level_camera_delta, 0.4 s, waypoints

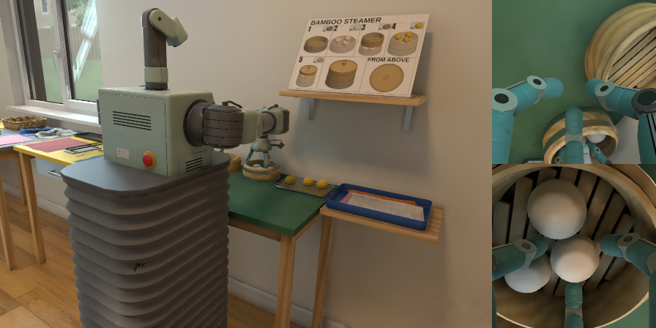R 77 446 1454, 0 100 0, -55 0 -84, 55, tips 0 -36 146, 31 18 147, -31 18 146. L -131 375 1450, 15 96 23, -40 -16 90, 25, tips 0 20 147, 18 -10 146, -18 -10 146. Base. Camera 484, 1 28 96, 100 -3 0

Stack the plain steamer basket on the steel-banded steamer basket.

R500496500500500500500t500500500i500500500m500500500 L500500500500500500501t500501499i500500500m500500500 B500501500
